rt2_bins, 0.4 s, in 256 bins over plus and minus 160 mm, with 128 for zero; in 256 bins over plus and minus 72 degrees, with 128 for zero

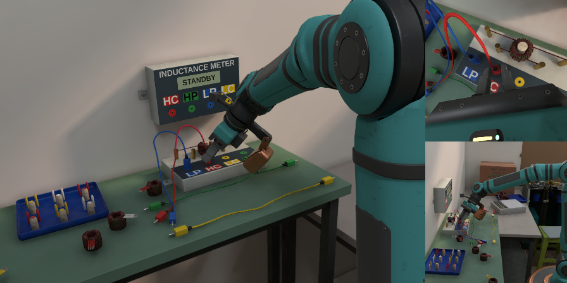R 717 -221 59, 55 28 -79, 45 -89 0, 22. Camera -65 363 488, 74 -56 -37, -63 -78 -6

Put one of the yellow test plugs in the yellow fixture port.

0 116 122 135 128 128 128 203
